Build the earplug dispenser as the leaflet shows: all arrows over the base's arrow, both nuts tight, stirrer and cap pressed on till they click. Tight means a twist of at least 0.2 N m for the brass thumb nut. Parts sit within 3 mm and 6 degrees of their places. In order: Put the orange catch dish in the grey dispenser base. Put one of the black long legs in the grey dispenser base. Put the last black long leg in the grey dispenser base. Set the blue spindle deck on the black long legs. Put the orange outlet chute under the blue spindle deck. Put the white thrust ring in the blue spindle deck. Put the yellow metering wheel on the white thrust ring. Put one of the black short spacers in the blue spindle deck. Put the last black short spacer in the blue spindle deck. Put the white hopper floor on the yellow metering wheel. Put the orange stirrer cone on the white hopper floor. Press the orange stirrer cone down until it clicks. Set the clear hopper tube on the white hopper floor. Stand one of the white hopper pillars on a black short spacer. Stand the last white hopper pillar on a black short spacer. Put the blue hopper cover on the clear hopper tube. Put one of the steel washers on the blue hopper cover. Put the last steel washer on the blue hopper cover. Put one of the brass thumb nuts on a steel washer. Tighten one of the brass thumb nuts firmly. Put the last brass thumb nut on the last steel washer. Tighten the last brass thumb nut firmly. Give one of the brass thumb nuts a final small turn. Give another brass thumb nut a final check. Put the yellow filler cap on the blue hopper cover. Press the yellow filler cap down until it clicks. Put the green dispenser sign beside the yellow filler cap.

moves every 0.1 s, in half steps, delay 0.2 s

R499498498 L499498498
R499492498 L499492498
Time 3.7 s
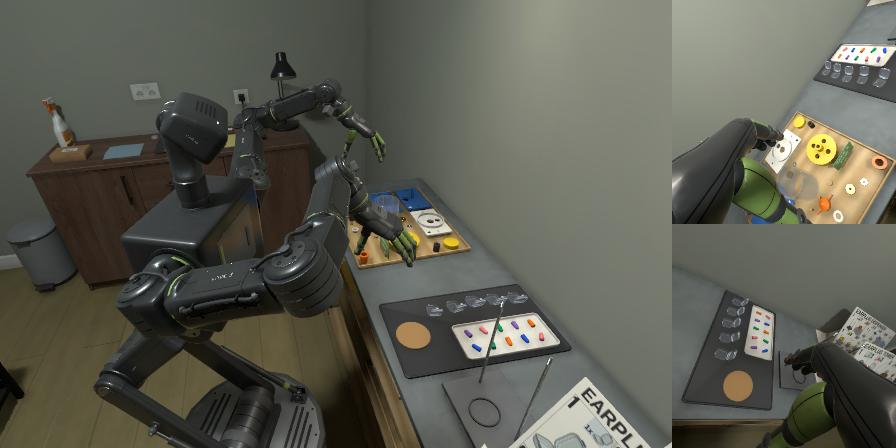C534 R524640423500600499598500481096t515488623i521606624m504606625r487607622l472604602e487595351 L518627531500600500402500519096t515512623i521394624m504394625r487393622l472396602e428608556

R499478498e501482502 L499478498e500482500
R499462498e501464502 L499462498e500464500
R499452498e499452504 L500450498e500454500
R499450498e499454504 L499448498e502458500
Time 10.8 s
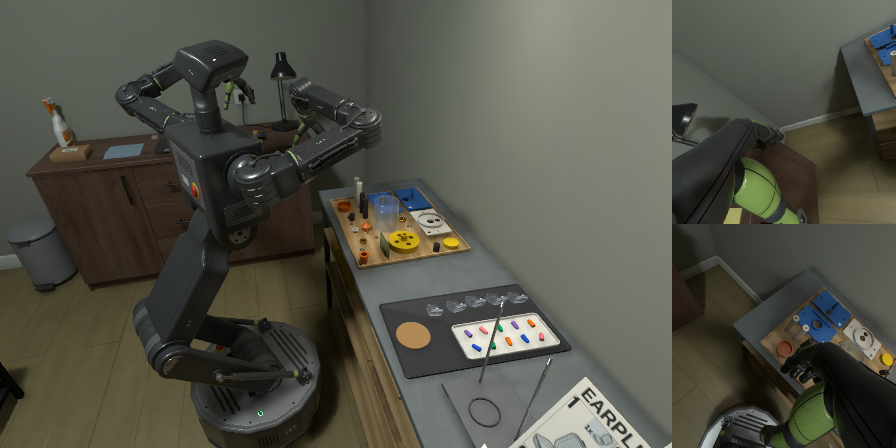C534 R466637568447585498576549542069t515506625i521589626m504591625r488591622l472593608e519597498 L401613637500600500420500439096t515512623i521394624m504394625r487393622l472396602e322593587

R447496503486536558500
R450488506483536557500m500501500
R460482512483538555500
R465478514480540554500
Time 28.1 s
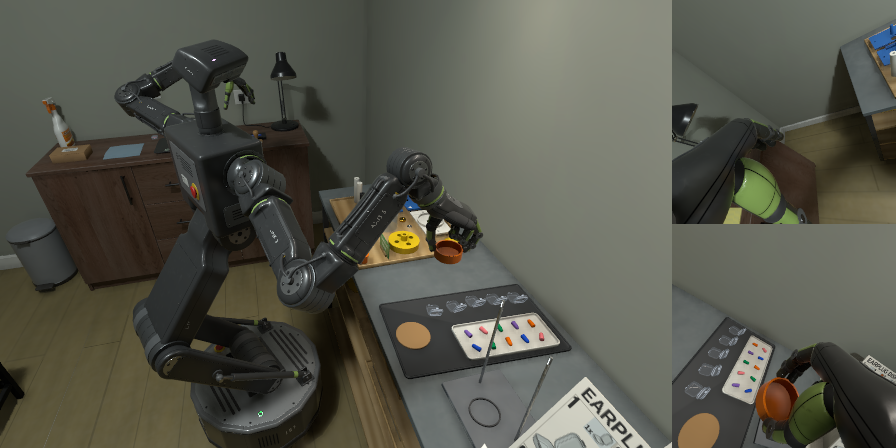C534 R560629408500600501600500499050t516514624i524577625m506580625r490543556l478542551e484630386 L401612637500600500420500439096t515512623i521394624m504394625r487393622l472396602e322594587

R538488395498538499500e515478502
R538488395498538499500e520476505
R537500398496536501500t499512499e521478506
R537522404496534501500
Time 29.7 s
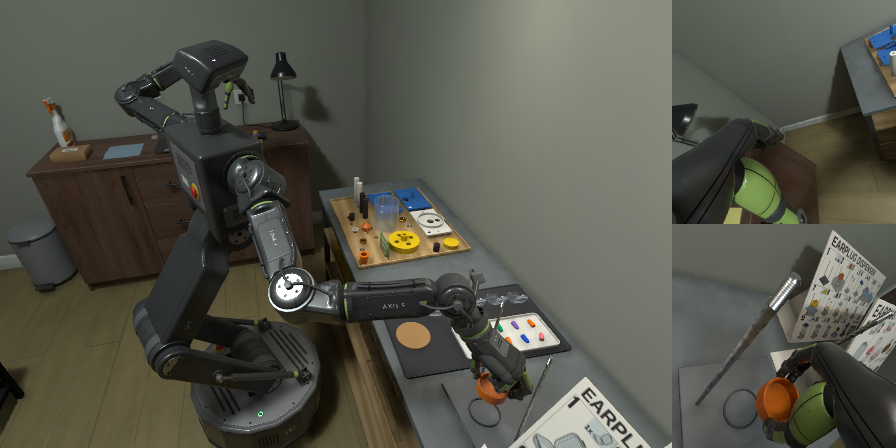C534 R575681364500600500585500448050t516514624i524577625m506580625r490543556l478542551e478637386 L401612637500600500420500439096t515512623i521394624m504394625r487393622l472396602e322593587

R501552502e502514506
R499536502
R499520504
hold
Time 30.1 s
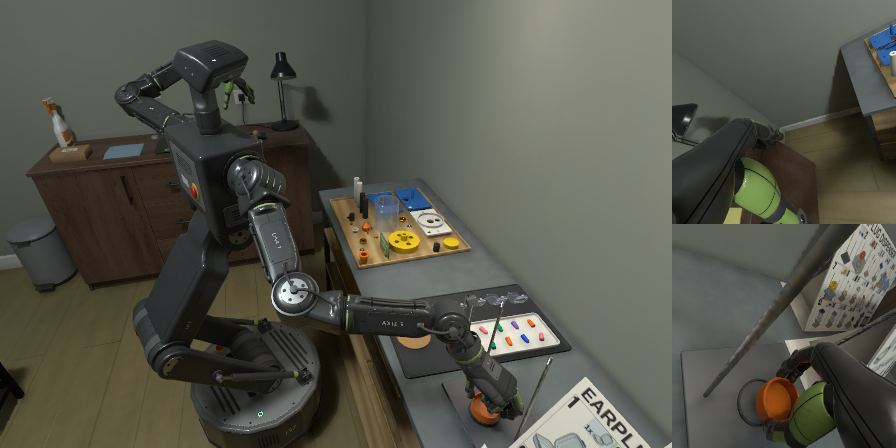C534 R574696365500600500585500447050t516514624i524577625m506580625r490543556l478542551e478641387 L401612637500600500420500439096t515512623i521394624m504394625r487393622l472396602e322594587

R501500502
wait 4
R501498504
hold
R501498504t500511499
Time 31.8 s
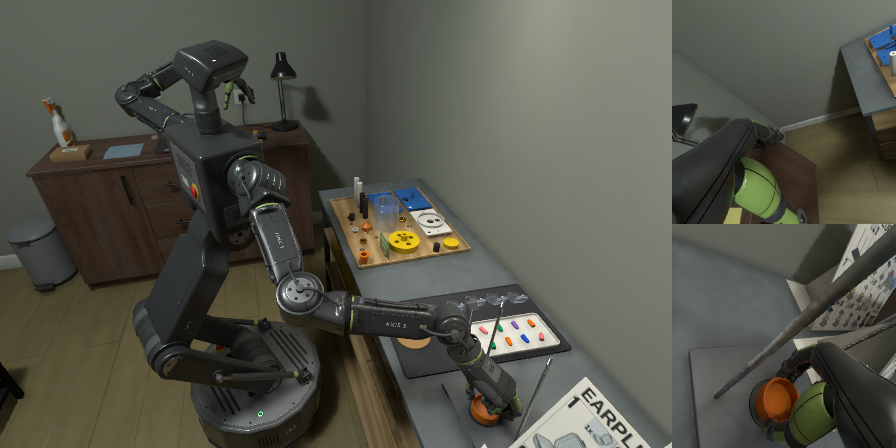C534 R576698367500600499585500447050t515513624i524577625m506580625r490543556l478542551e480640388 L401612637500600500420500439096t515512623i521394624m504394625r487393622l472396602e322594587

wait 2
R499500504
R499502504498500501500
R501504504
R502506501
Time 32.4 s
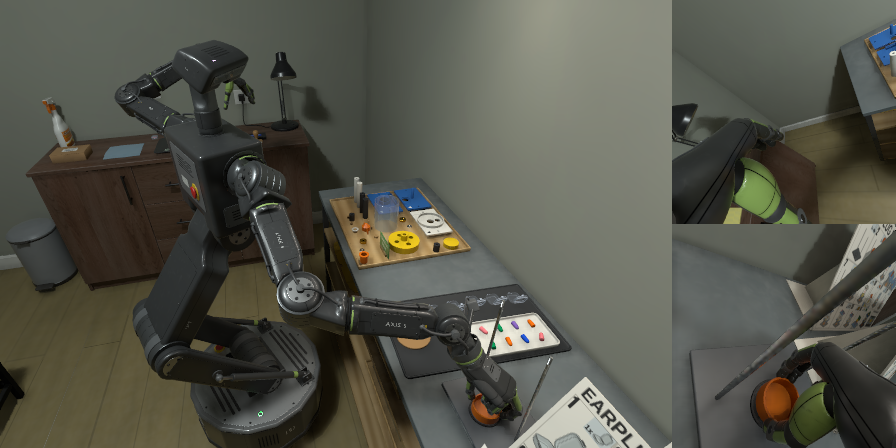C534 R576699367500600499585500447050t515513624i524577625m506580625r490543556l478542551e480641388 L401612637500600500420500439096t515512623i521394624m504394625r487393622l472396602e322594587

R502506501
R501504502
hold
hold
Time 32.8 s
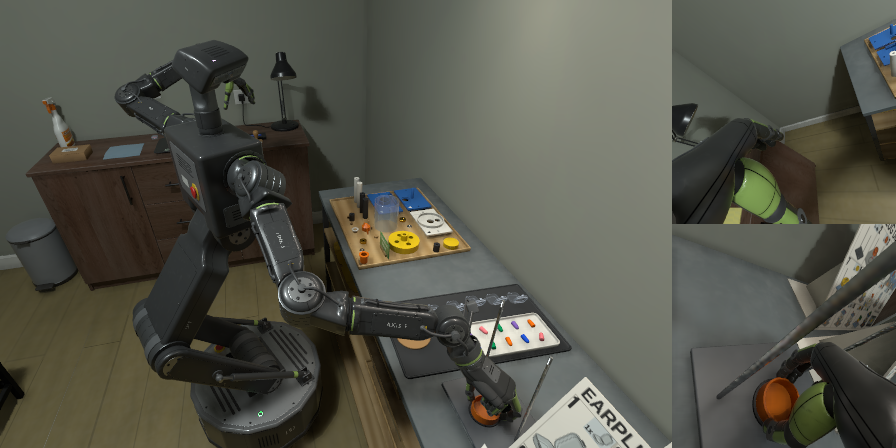C534 R577700367500600498585499447050t515513624i524577625m506580625r490543556l478542551e481641388 L401612637500600500420500439096t515512623i521394624m504394625r487393622l472396602e322594587

Rt500506500i499497500m500497500
Rt500499500i500499500m500499500
Rt500498500i500502500m500502500
Rt500496500i500504500m500504500
Rt500491500i500513500m500511500r500499502l500499501
Ri500511500m500509500r500497503l501497503
Rt500495500m500505500r500498506l500499504
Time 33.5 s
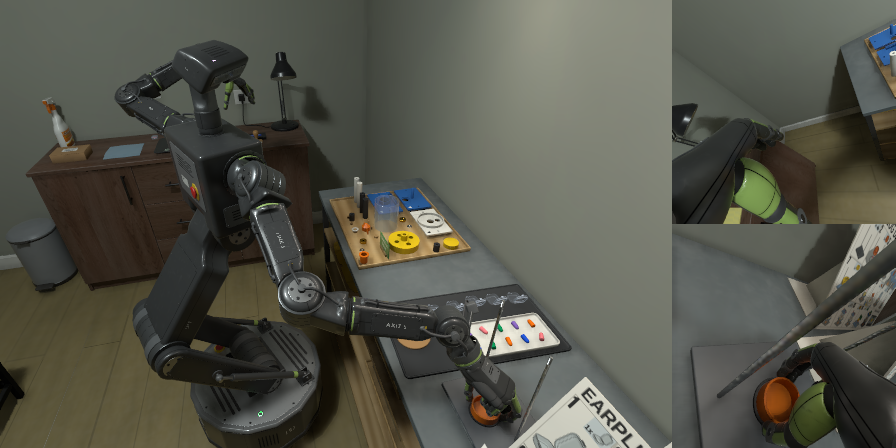C534 R576700367499600499585500447059t515509624i524582626m506584626r490543556l478542551e480641388 L401612637500600500420500439096t515512623i521394624m504394625r487393622l472396602e322594587

R501498502r500499504l501498505
Rt500501500r500500503l501499506
Rr500501504l501499504
R501492502
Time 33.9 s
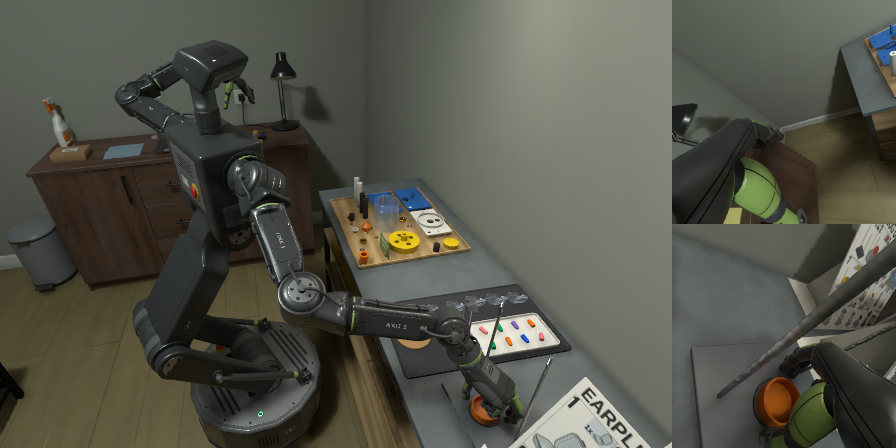C534 R576700367500600499585500447071t515504624i524589626m506589626r490540562l479539557e480641388 L401612637500600500420500439096t515512623i521394624m504394625r487393622l472396602e322594587

R501482502r500500502l500500501
R501472502r500500502l500500501
R501464502
R501468502r500499501
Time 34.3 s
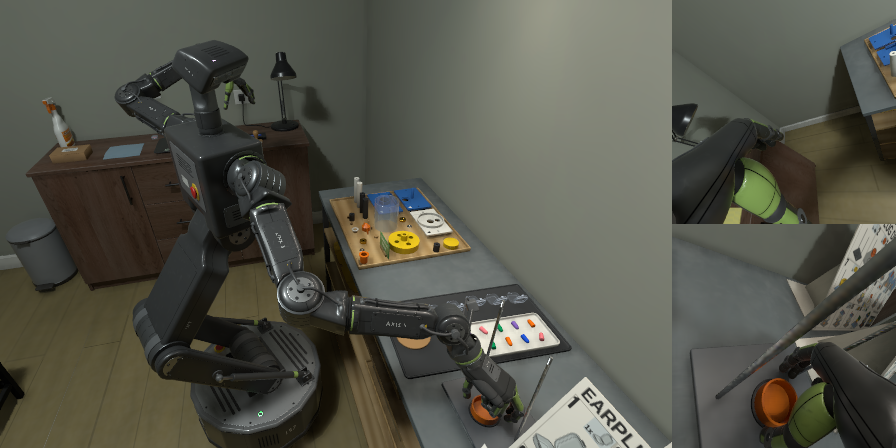C534 R576696367500600499585500447070t515504624i524590626m506589626r490541565l479539559e480640388 L401612637500600500420500439096t515512623i521394624m504394625r487393622l472396602e322594587

hold
R501496502500500500500
hold
hold
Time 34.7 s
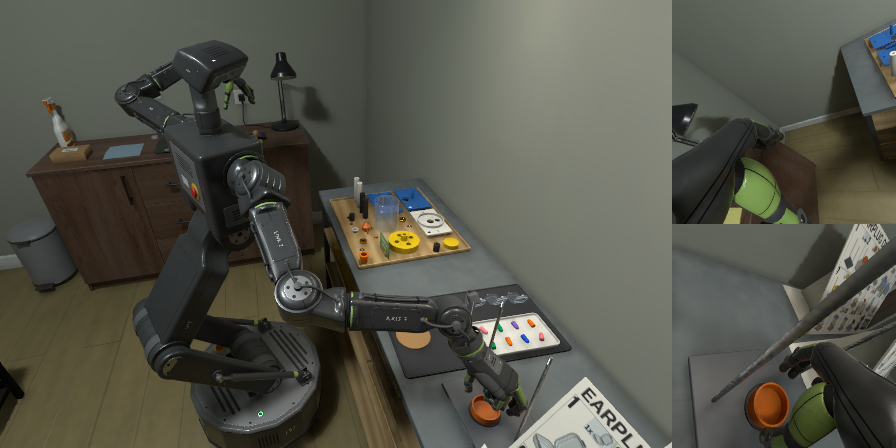C534 R576693367500600499585499447070t515504624i524590626m506589626r490540566l479539559e480639387 L401612637500600500420500439096t515512623i521394624m504394625r487393622l472396602e322594587

R489494505t500513500i500489500m500488500
R474488512
R459480518t500512500i500489500m500488500e456518492
R450474527502498499500t500501500i499500500m500499500
R442472544502494501500t500504500i500498500m500497499r500501499l500500499
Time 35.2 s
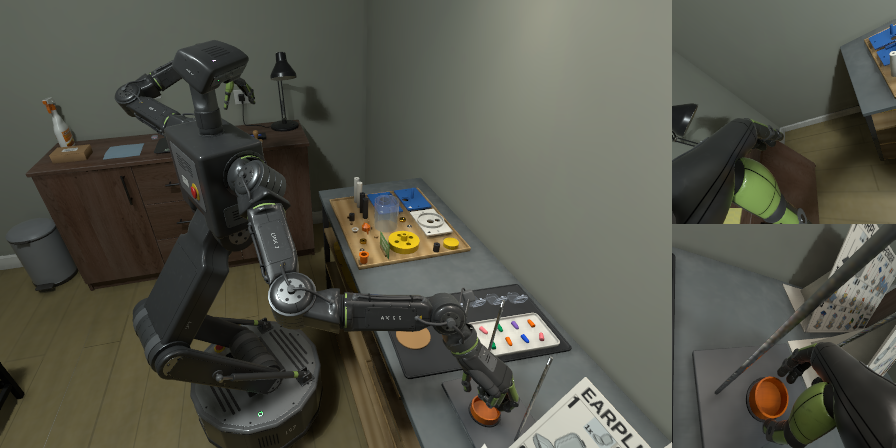C534 R571691369500600499585499447048t515516624i524579626m506578626r490540566l479539559e474641386 L401612637500600500420500439096t515512623i521394624m504394625r487393622l472396602e322594587

R441470563505490503500t500502500i500495500m500496500r500500501l501500500
R451472581507488502500t500504500i500495500e453510497
R459476595509484502500t500501500i500499500m500499500r500500501l500500501e467512501
R472482604509480504500t500506499i500498499m500498499r500500499l500500499e482508501
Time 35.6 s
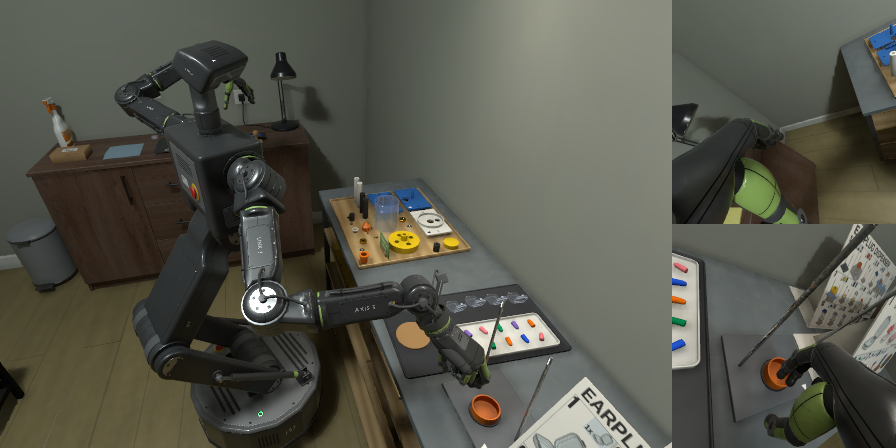C534 R559685382500600502588501452041t515519624i524575626m506574626r490540566l479539559e462643384 L400612637500600500420500439096t515512623i521394624m504394625r487393622l472396602e323594588

R478486609511478503500t500499500i500499500m500499500r499500500l499500500e494504502
R482486609511478503500t500503500i500496500m500497500r500500499l500500499e502504501
R481486608511480503500t500499500i500499500m500501500r500500501l500500501e509502502
R481486608511480503500m500501500e513500502
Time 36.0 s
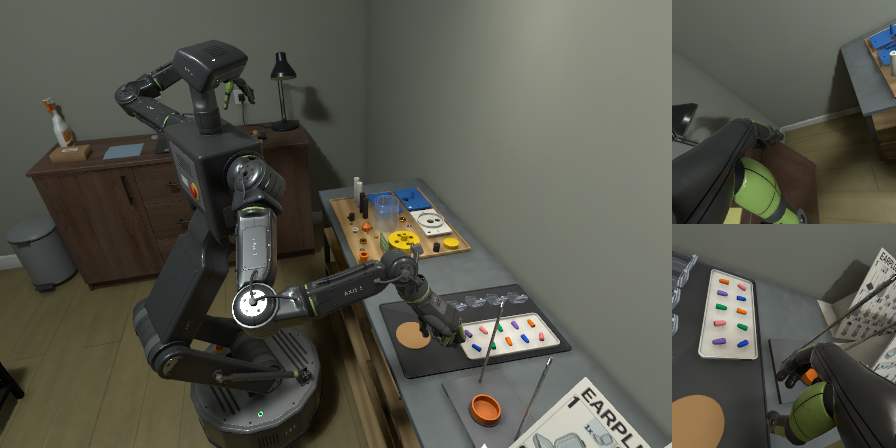C534 R553682404498600508594505466037t515521624i524573625m506572625r490540566l478539559e460645385 L401612637500600500420500439096t515512623i521394624m504394625r487393622l472396602e323594588

R481484608511478503500t500499500i500501500e520500503
R483486605511478503500e526498503
R481486606511480503500e530496504
R481484606511480503500e537492504
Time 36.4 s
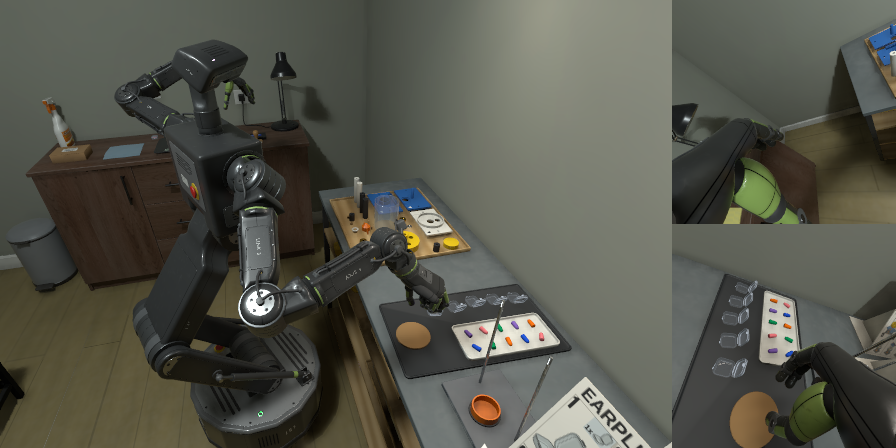C534 R548679430494599516598509483038t515521624i524573625m506573625r490540567l478539560e464645385 L400612637500600500420500439096t515512623i521394624m504394625r487393622l472396602e323594587

R483486605511478503500e540490503
R485486604511478501500
R483484605511480501500e558454500
R483484605511480503500e568426497
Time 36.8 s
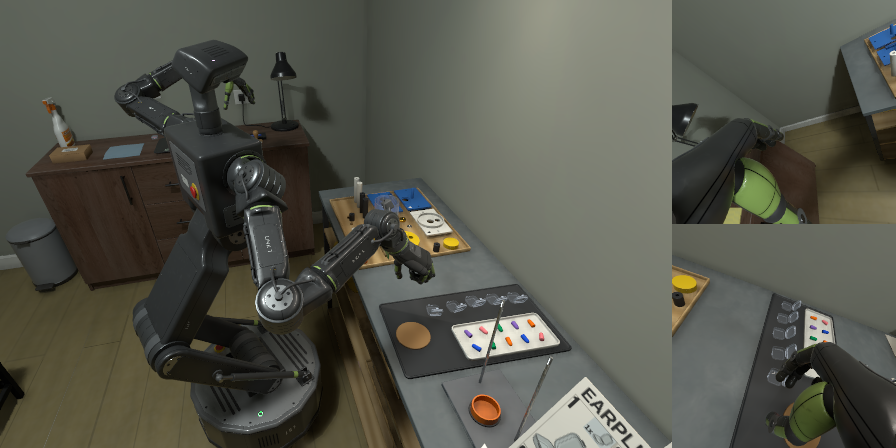C534 R544675453490597522599511500038t515520624i524573625m506573625r490540567l478539560e473642386 L400612637500600500420500439096t515512623i521394624m504394625r487393622l472396602e322594587

R483486605511480503500e576412505
R482486603511480501500e580410518
R483486605511480501500e581420528
R483486605511478503500e583432540
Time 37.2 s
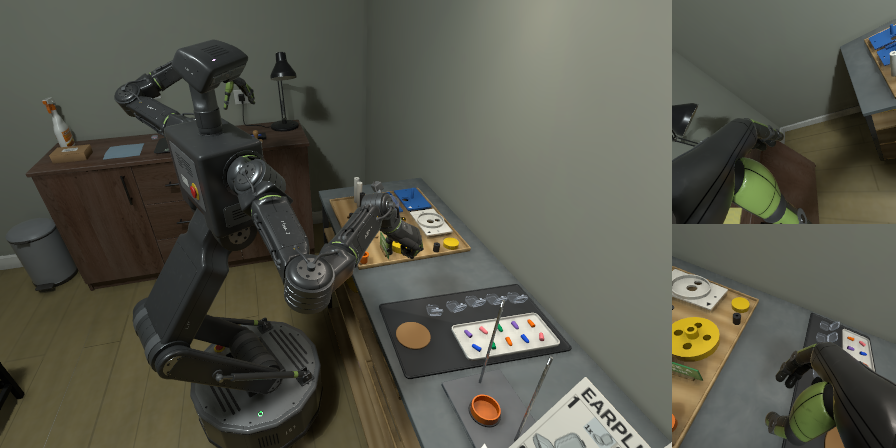C534 R540672476484595527598512516038t515520624i524573625m506573625r490540567l478539560e489624387 L401612637500600500420500439096t515512623i521394624m504394625r487393622l472396602e322593587

R483486605511478503500
R483486605511480501500
R482484603511480501500
R482486603511480501500e564472569
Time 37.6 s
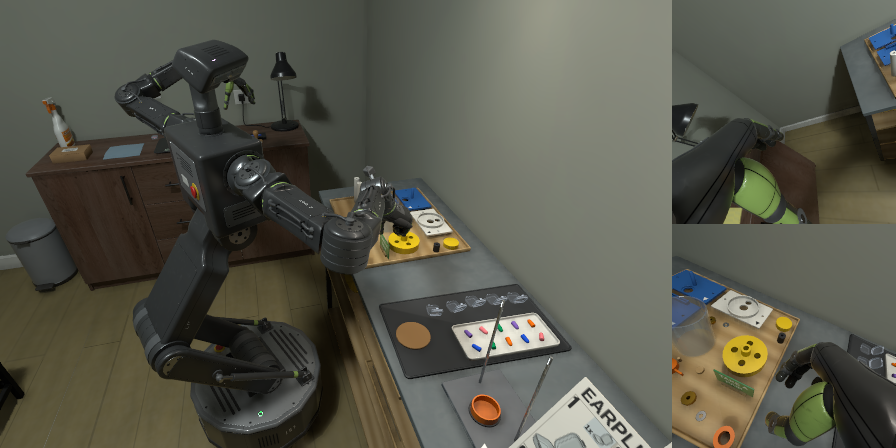C534 R536670496479593531595511530038t515520624i524573625m506573625r490540567l478539560e507611399 L401612637500600500420500439096t515512623i521394624m504394625r487393622l472396602e322593587

R482486603511480501500e558478579
R482486603511480503500e553476580
R484484601513480500500e544476581
R482484603513480500500
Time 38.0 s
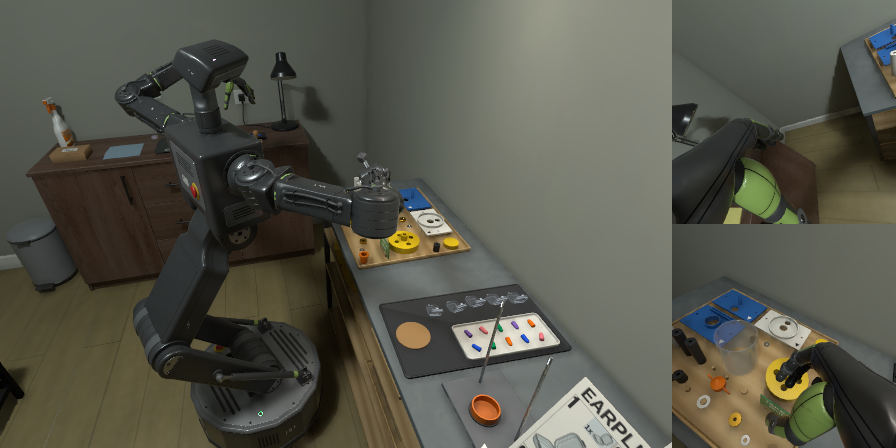C534 R532667519472590534589510545038t515520624i524573625m506573625r490540567l478539560e520605416 L401612637500600500420500439096t515512623i521394624m504394625r487393622l472396602e322594587

R482486603511480501500
R482484601511480501500
R482484601511480501500
R484486601511480501500e516488591
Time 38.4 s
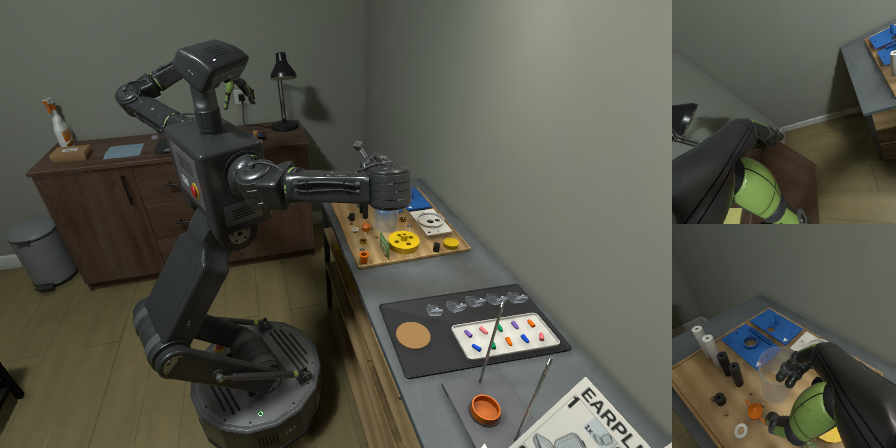C534 R527664544465586537579506560038t515520624i524573625m506573625r490540567l478539560e528601435 L401613637500600500420500439096t515512623i521394624m504394625r487393622l472396602e322593587

R484488601511480501500
R485492600511480501500
R484504596511480501500
R488528581509484502500
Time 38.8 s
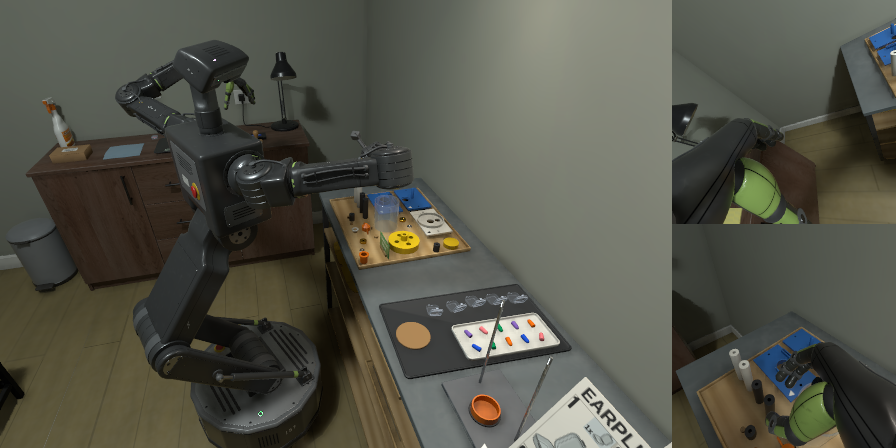C534 R523662564459584537570504571038t515520624i524573625m506573625r490540567l478539560e531600455 L401613638500600500420500439096t515512623i521394624m504394625r487393622l472396602e322594587

R493550556506490500500e498536563
R498558530506494500500e498538542
R501556512e498534523
R504544501
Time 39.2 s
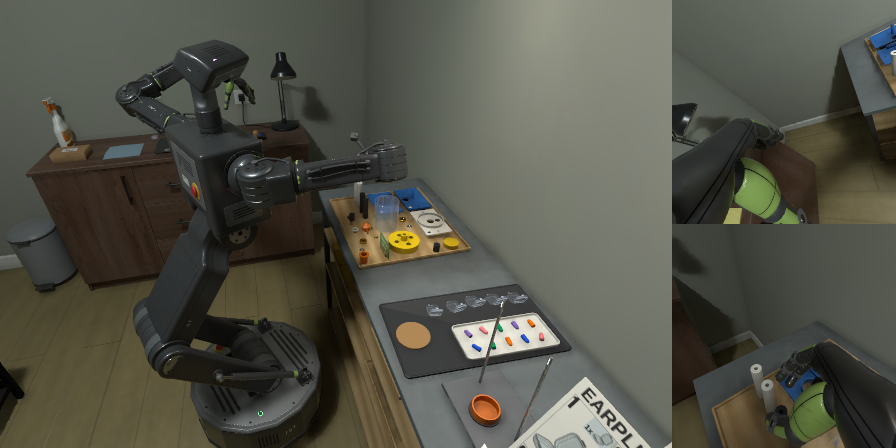C534 R521671578454581536563501578038t515520624i524573625m506573625r490540567l478539560e531607469 L401613638500600500420500439096t515512623i521394624m504394625r487393622l472396602e322594587

R501530498500500500500
R501516496
hold
hold
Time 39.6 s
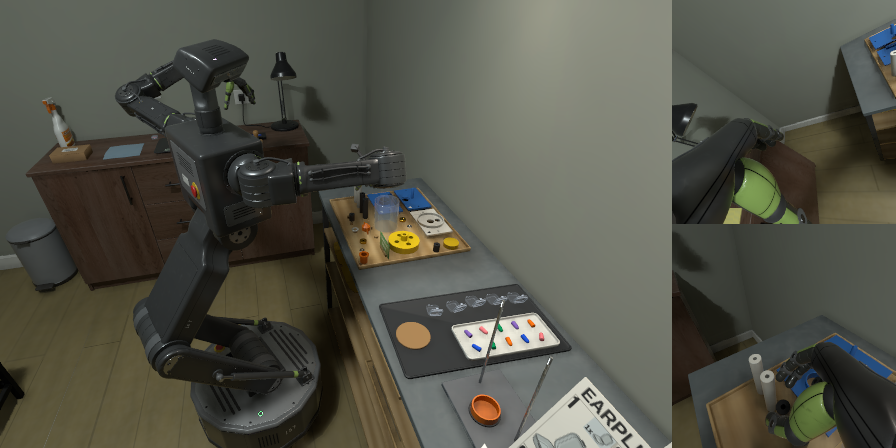C534 R521679579454581537563500578038t515520624i524573625m506573625r490540567l478539560e531611471 L401613638500600500420500439096t515512623i521394624m504394625r487393622l472396602e322593587

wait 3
R501498496
R500498494
hold
hold
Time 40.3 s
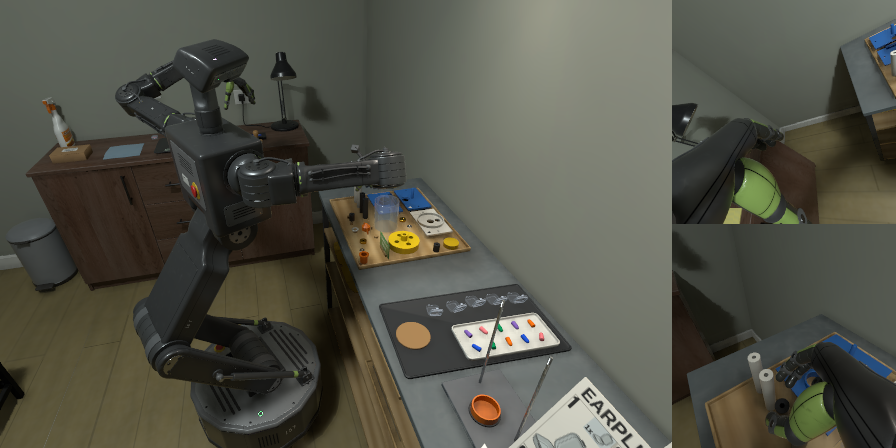C534 R521679578454581537563500578038t515520624i524573625m506573625r490540567l478539560e531611470 L401613638500600500420500439096t515512623i521394624m504394625r487393622l472396602e322593587

hold
R501510498
R503522497
R503532497
R501534498
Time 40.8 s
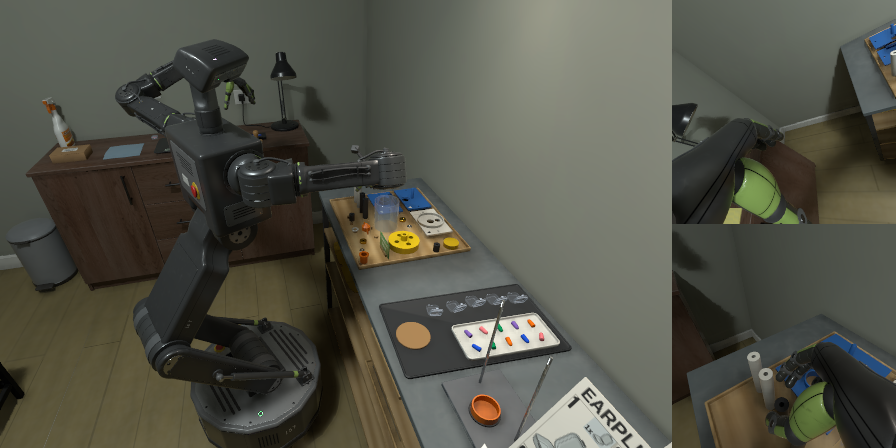C534 R521681578454581537563501578038t515520624i524573625m506573625r490540567l478539560e531613471 L401613638500600500420500439096t515512623i521394624m504394625r487393622l472396602e322593587

R501530498
R499520498
R499510498
hold
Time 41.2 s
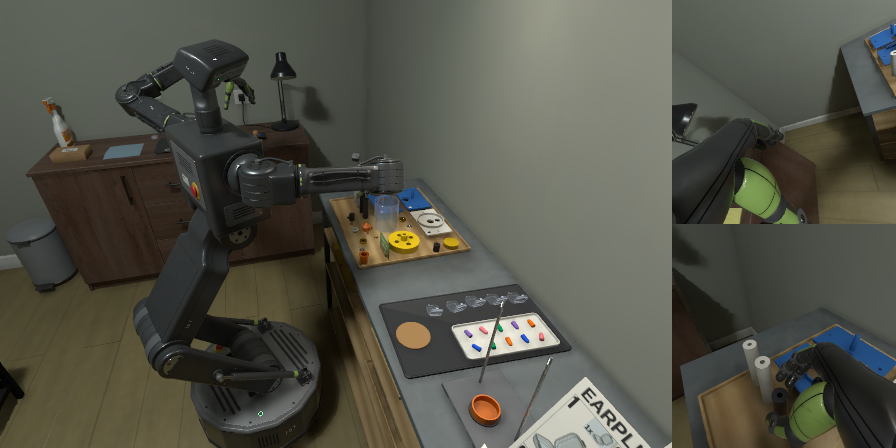C534 R522688578454581537563500578038t515520624i524573625m506573625r490540567l478539560e530617472 L401613638500600500420500439096t515512623i521394624m504394625r487393622l472396602e322593587

hold
hold
Rt500505500i500495500m500495500
hold
Ri500495500m500495500
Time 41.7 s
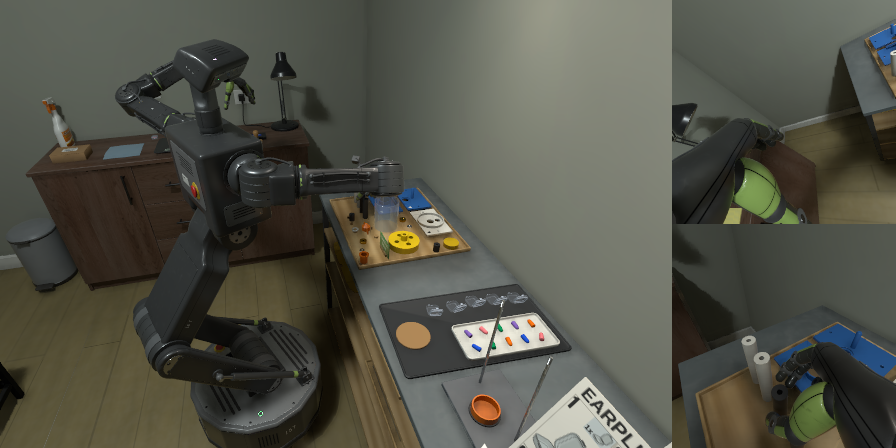C534 R522689578454581537563500578036t515521624i524573625m506573625r490540567l478539560e530618472 L401613638500600500420500439096t515512623i521394624m504394625r487393622l472396602e322593587

Rt500504500i500495500m500495500
Rt500503500i500495500m500495500
Rt500503500i500495500m500495500
Rt500504500i500494500m500495500
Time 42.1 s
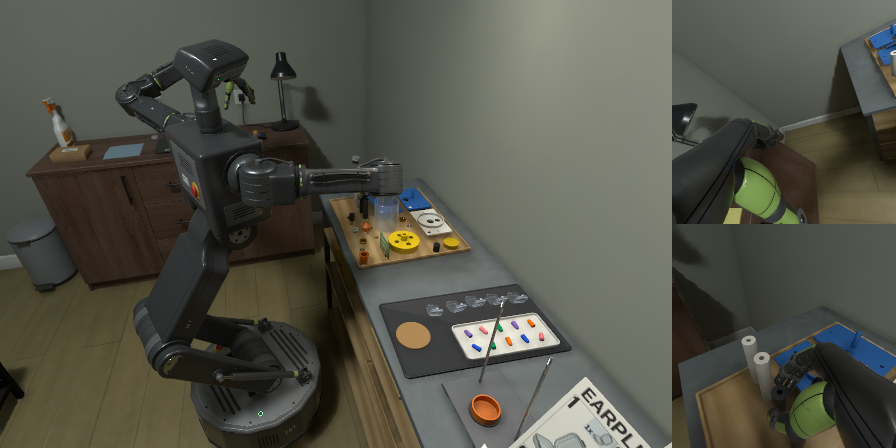C534 R522689578454581537563500578023t515527624i524565626m506565625r490540567l478539560e530618472 L401613638500600500420500439096t515512623i521394624m504394625r487393622l472396602e322593587

Rt500504500i500495500m500495500
Rt500504500i500494500m500495500
Rt500503499i500498499m500498499r500500499
Rt501512496i499494497m500495497r500500498l501500498
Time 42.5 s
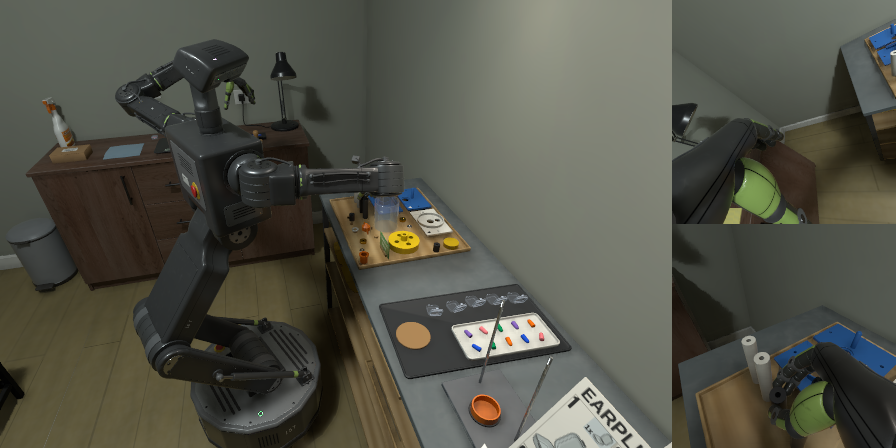C534 R522688578454581537563500578017t515529625i524561626m506561626r490540567l478539560e530618472 L401613638500600500420500439096t515512623i521394624m504394625r487393622l472396602e322593587

Rt502521493i498491496m500492495r500500497l501500497
Rt502523492i498490496m499490495r500500497
Ri498489497r500500497l501500497
Rr500500497
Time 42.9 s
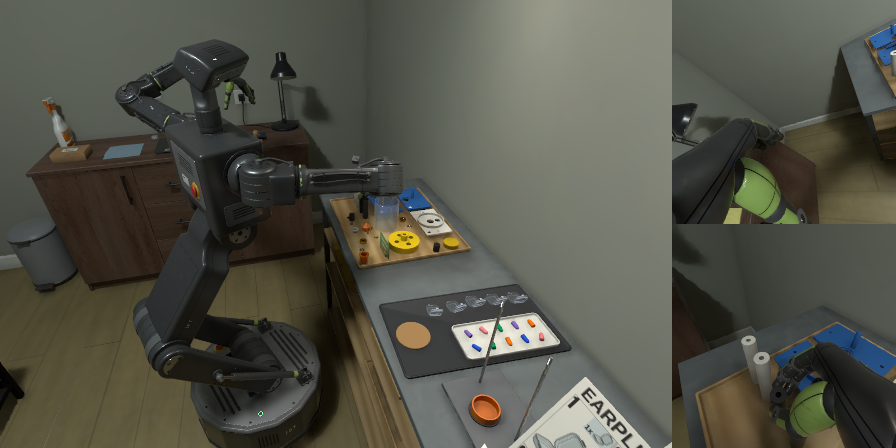C534 R522689578454581537563500578014t515531624i524560625m506561625r490540564l479539557e530618472 L401613638500600500420500439096t515512623i521394624m504394625r487393622l472396602e322593587

Rr500500497l501500498
Ri498489496r500500497l500500498
R499492496
R499480496r500501497l500500498
R499464496e503476495
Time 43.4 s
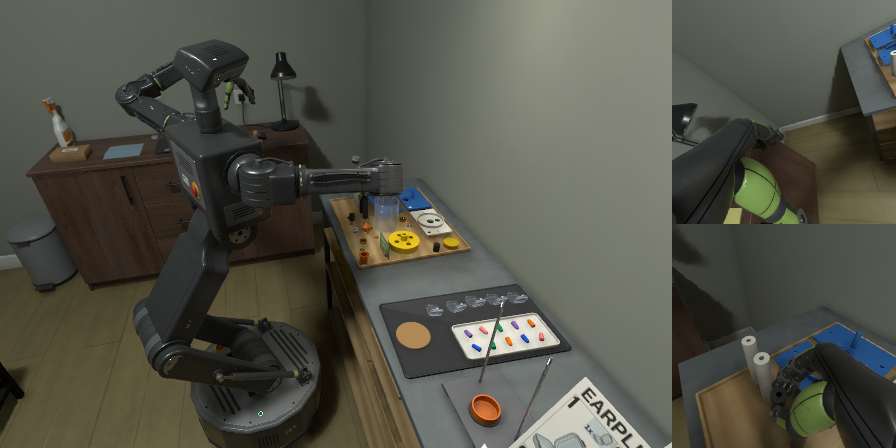C534 R522688578454581537563500578014t515531624i524559625m505561625r491540560l479539554e530618471 L401613638500600500420500439096t515512623i521394624m504394625r487393622l472396602e322593587

R498450494e504464491
R498436494t502518495i498491497m500491497r499501498l500501499e502458487
R498420492500502500500t502514496i498493497m500493497l500501499e502452485
R503410482500506500500e502448470
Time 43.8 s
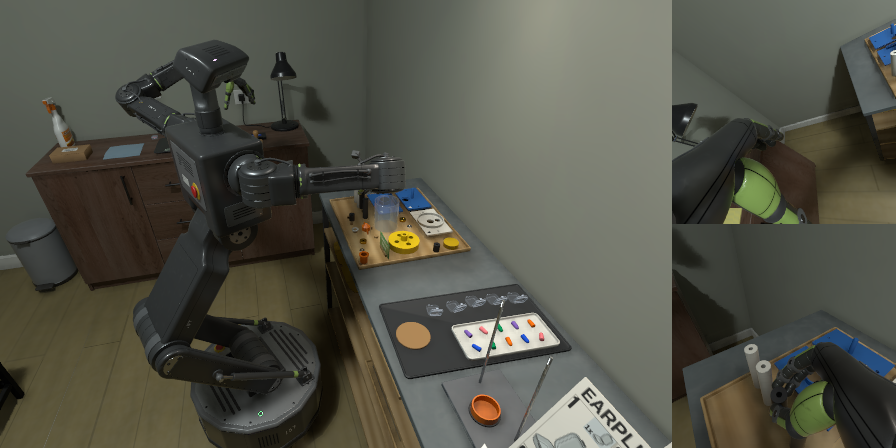C534 R522680577454581537563500578014t515531624i524559625m505560625r491540558l479539553e531611469 L401613638500600500420500439096t515512623i521394624m504394625r487393622l472396602e322594587

R509404466500510500500r500502499l500501499e501446454
R517412443500518500500t502517495i499491497m500492497e500454435
R525434420500526500500t502518494i499490497l500501499e498472415
R531456406500530500500t502520493i498489496m500491496e495492404
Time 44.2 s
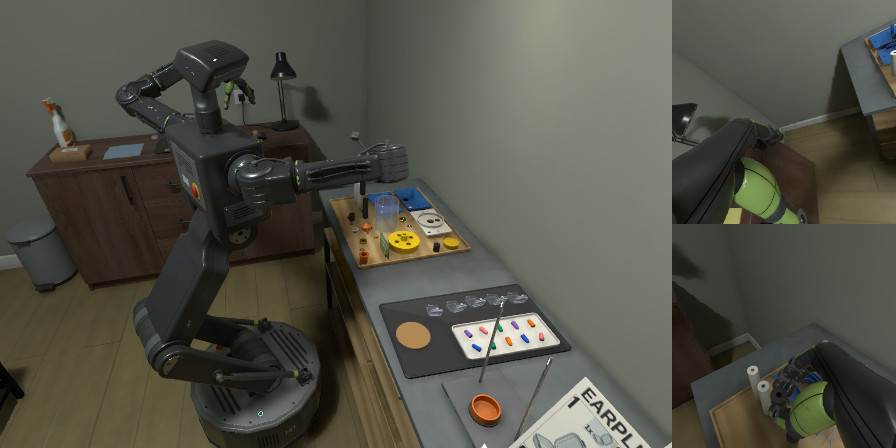C534 R524659571458581541570500572014t515531624i523560625m506560625r490542556l478541551e531600459 L401613638500600499420500439096t515512623i521394624m504394625r487393622l472396602e322593587

R535470400500534500500t502521492m500490495l500501500e490502401
R537478398501534502500e483504399
R535480398501534502500t502521493e476504405
R535480398500536500500e471508408
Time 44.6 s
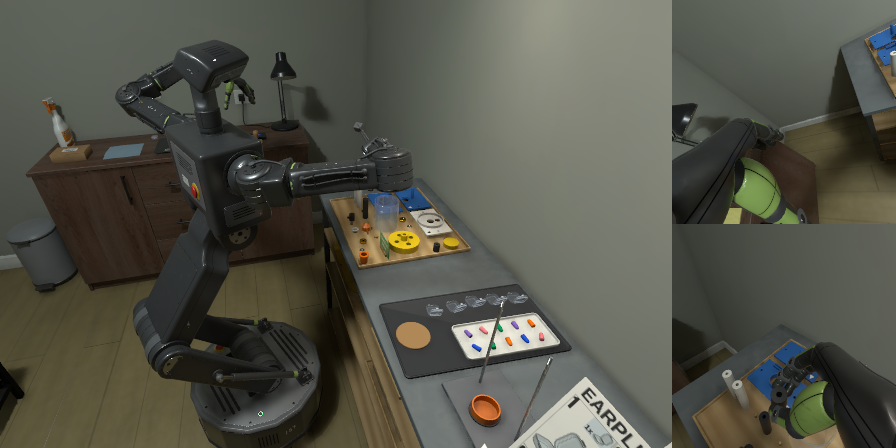C534 R531652551469581550585500553014t515531624i523560625m506560625r490543556l478542551e529600438 L401612637500600500420500439096t515512623i521394624m504394625r487393622l472396602e322594587

R535480398500536500500e466512412
R535478398500534500500e460514414
R535480398498534501500
R537482400498534501500
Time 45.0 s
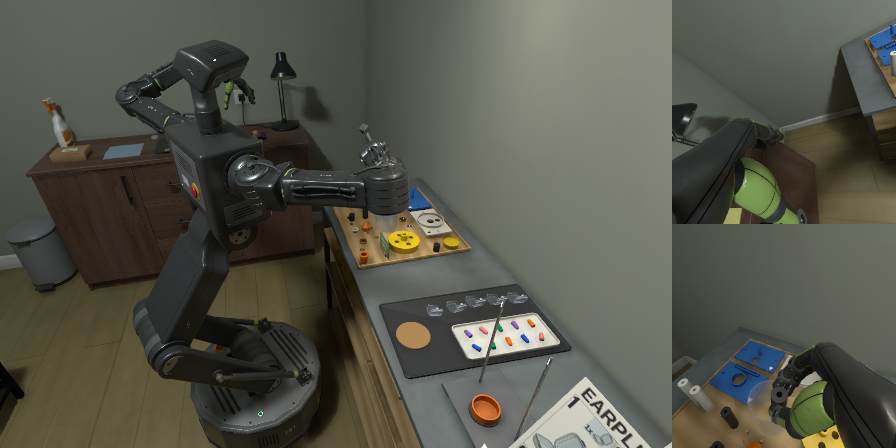C534 R538648532482581556595499531014t515531624i523560625m506560625r490543556l478542551e521602418 L401612637500600500420500439096t515512623i521394624m504394625r487393622l472396602e322594587

R537480400498536501500
R537480400501536502500
R536480402501534502500
R538480401498536501500
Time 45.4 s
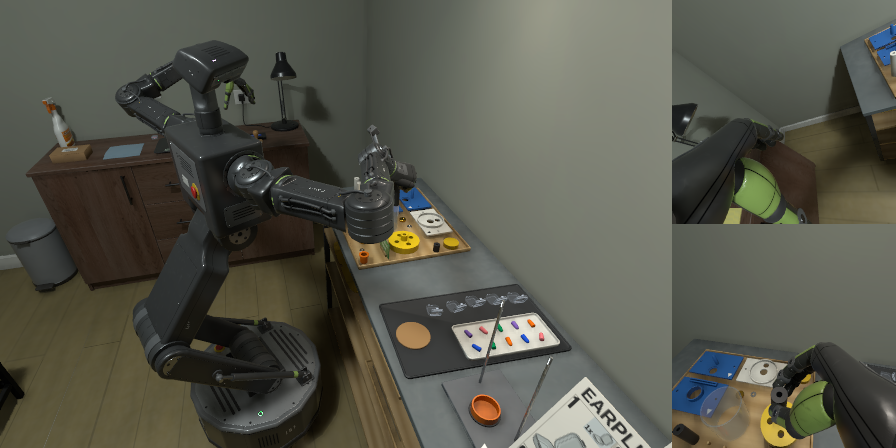C534 R546643510497581559600499505014t515531624i523560625m506560625r490543556l478542551e511608403 L401612637500600500420500439096t515512623i521394624m504394625r487393622l472396602e323594588

R536480402498536501500
R537480404500534500500
R537480404500536500500
R537480404498536501500
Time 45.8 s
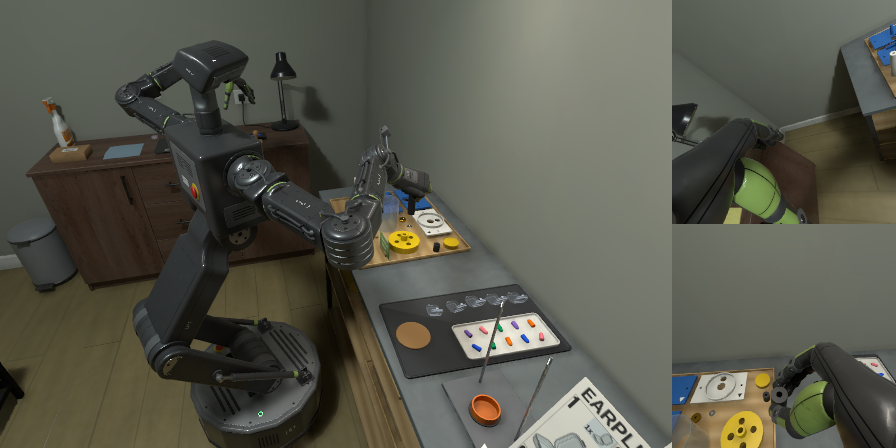C534 R556638486514580558597500476014t515531624i523560625m506560625r490543556l478542551e500613393 L401612637500600500420500439096t515512623i521394624m504394625r487393622l472396602e323594588

R536478402498536501500e467526480
R534478403500536500500
R530478404500536500500
R526480403500536500500
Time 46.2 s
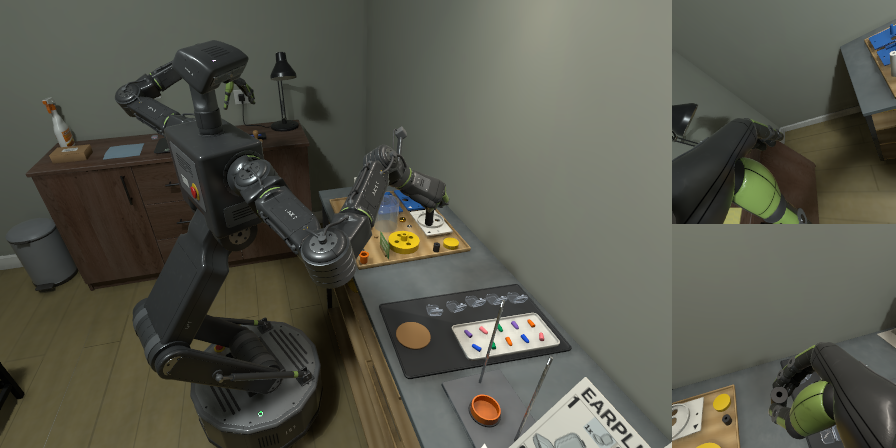C534 R563634468527581552589500454014t515531624i523560625m506560625r490543556l478542551e492619388 L401612637500600500420500439096t515512623i521394624m504394625r487393622l472396602e323594588

R521478402500534500500t501519494i499490497m499491496
R519476401498536501500t501517495i499492497m500492497e484518494
R517476401498536501500t501519494i499490497m500491496
R517476401500536500500t502521492i498489496m500490495
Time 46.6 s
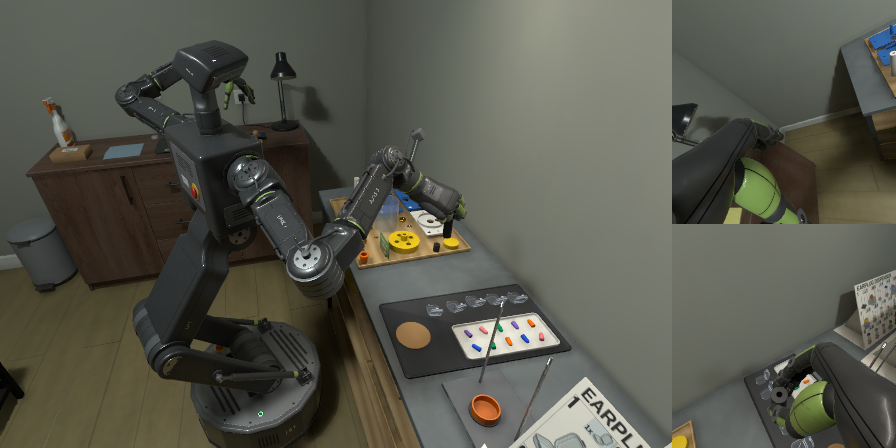C534 R569629443542581542571500430014t515531624i524560625m506560625r490543556l478542551e487622386 L401612637500600500420500439096t515512623i521394624m504394625r487393622l472396602e323594588

R516478399500536500500
R517476401500536500500
R519476401498536501500t502521493
R519476401498536501500e507500504
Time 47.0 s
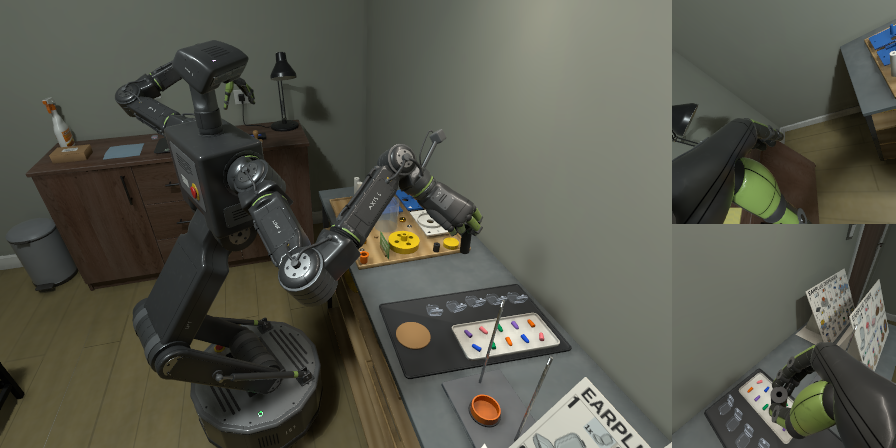C534 R572624421551580530550500414014t515531624i524560625m507561625r490543556l478542551e484623385 L401612637500600500420500439096t515512623i521394624m504394625r487393622l472396602e322594587

R520476403500536500500
R520476403500536500500
R520476403498536501500
R520476403498536499500
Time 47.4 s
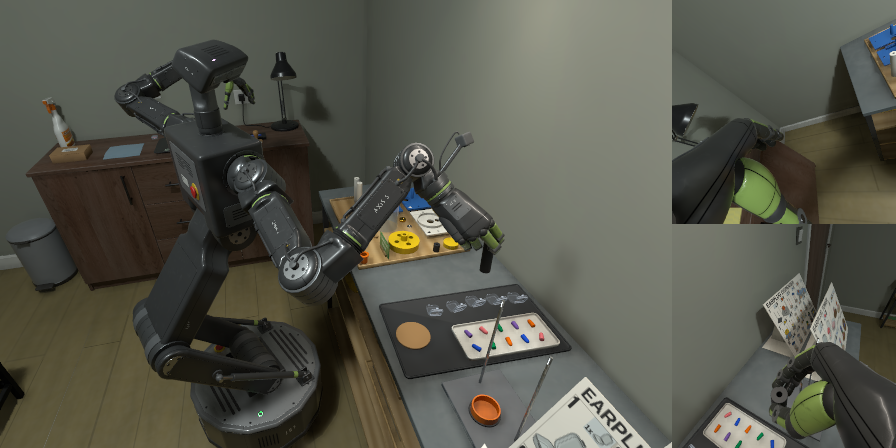C534 R576619401557581518529501404014t515531624i524559625m506561625r490543556l478542551e486622385 L401612637500600500420500439096t515512623i521394624m504394625r487393622l472396602e322594587

R521476400498536499500
R521476402499536498500
R521474402500536500500
R522478404498534501500
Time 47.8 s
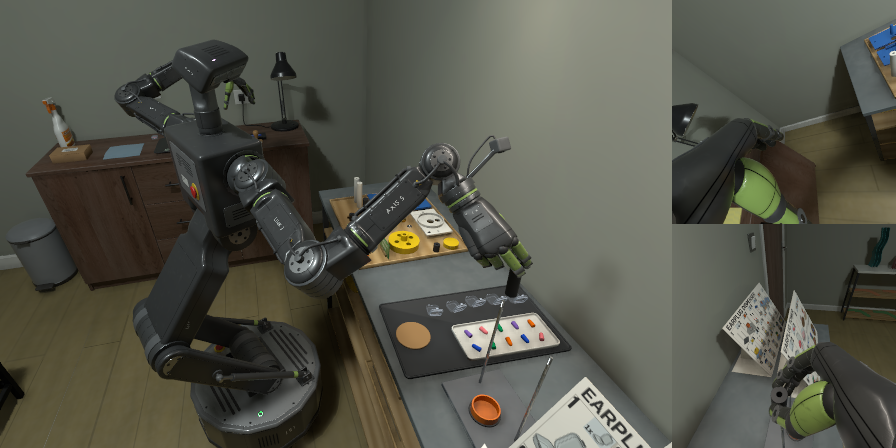C534 R580614378559581502503500400014t515531624i524559625m506561625r490543556l478542551e490618387 L401612637500600500420500439096t515512623i521394624m504394625r487393622l472396602e322594587

R520488413498532499500
R517504428498526499500
R513522450498518499500
R509530472498512499500
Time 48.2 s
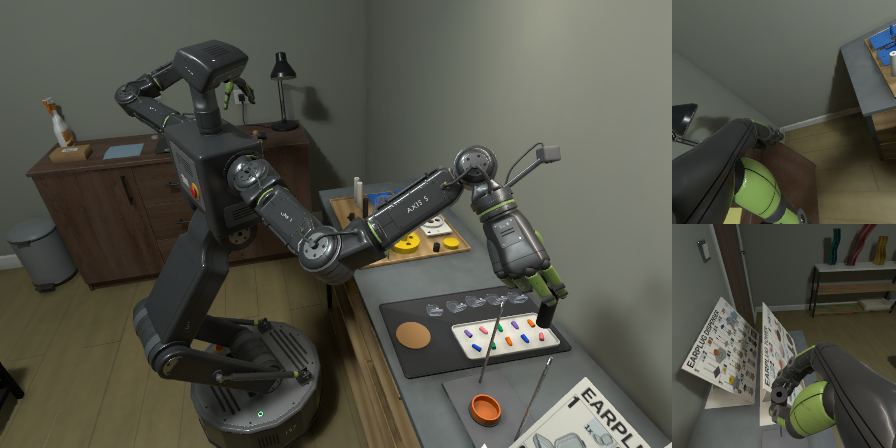C534 R584612357558581488479501402014t515531624i524559625m506561625r490543556l478542551e497613391 L401612637500600500420500439096t515512623i521394624m504394625r487393622l472396602e322594587

R505528490t502518494i498491497m499491496
R502518501t502515495i499492497m499492497
Rt502514496i499493498
Rm500493497
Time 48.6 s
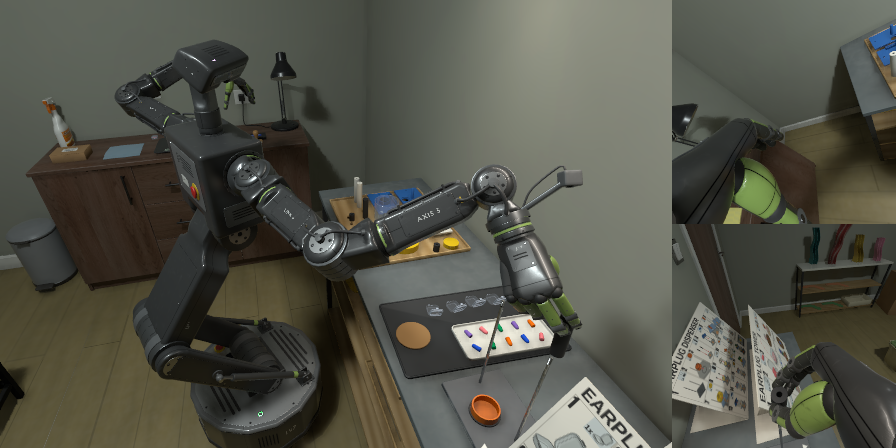C534 R585618351557581483472500404014t515531624i524560625m506561625r490543556l478542551e496613390 L401612637500600500420500439096t515512623i521394624m504394625r487393622l472396602e322594587

hold
hold
hold
hold
